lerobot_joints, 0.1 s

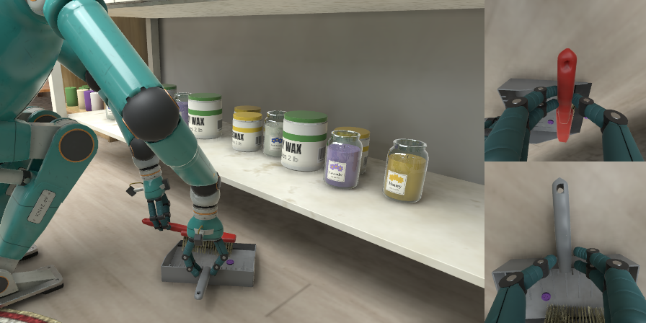R joints 37 59 -33 87 45 -55 -99, 365 -403 60, -5 -4 -100, -65 76 1, 26, tips 0 -22 146, 12 21 147, -12 21 147. L joints 101 0 -106 58 48 -50 -33, 394 -185 97, 13 -18 -97, 76 65 -2, 16, tips 0 17 145, 12 -16 146, -12 -17 147. Torso joints 25. Camera -159 -1048 628, 67 67 -32, 71 -71 2
{"right_j1.pos": 36.8, "right_j2.pos": 59.4, "right_j3.pos": -33.2, "right_j4.pos": 87.5, "right_j5.pos": 44.8, "right_j6.pos": -54.7, "right_j7.pos": -98.6, "right_grip.pos": 20, "right_thumb_x.pos": 0.0, "right_thumb_y.pos": -22.0, "right_thumb_z.pos": 145.7, "right_index_x.pos": 11.5, "right_index_y.pos": 20.6, "right_index_z.pos": 146.9, "right_middle_x.pos": -11.5, "right_middle_y.pos": 20.7, "right_middle_z.pos": 146.9, "left_j1.pos": 100.6, "left_j2.pos": -0.4, "left_j3.pos": -106.5, "left_j4.pos": 58.1, "left_j5.pos": 47.7, "left_j6.pos": -49.5, "left_j7.pos": -32.9, "left_grip.pos": 13, "left_thumb_x.pos": 0.0, "left_thumb_y.pos": 16.6, "left_thumb_z.pos": 145.0, "left_index_x.pos": 11.5, "left_index_y.pos": -16.2, "left_index_z.pos": 146.3, "left_middle_x.pos": -11.5, "left_middle_y.pos": -16.8, "left_middle_z.pos": 146.7, "t1.pos": 24.9}

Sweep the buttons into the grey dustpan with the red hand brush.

{"right_j1.pos": 36.9, "right_j2.pos": 59.4, "right_j3.pos": -33.2, "right_j4.pos": 87.5, "right_j5.pos": 44.7, "right_j6.pos": -54.7, "right_j7.pos": -98.5, "right_grip.pos": 20, "right_thumb_x.pos": 0.0, "right_thumb_y.pos": -22.1, "right_thumb_z.pos": 145.7, "right_index_x.pos": 11.5, "right_index_y.pos": 20.7, "right_index_z.pos": 146.8, "right_middle_x.pos": -11.5, "right_middle_y.pos": 21.6, "right_middle_z.pos": 145.9, "left_j1.pos": 102.8, "left_j2.pos": 7.0, "left_j3.pos": -106.4, "left_j4.pos": 68.1, "left_j5.pos": 42.4, "left_j6.pos": -49.0, "left_j7.pos": -27.9, "left_grip.pos": 1, "left_thumb_x.pos": 0.0, "left_thumb_y.pos": -5.3, "left_thumb_z.pos": 134.9, "left_index_x.pos": 11.5, "left_index_y.pos": 0.6, "left_index_z.pos": 139.9, "left_middle_x.pos": -11.5, "left_middle_y.pos": 1.9, "left_middle_z.pos": 138.6, "t1.pos": 24.9}
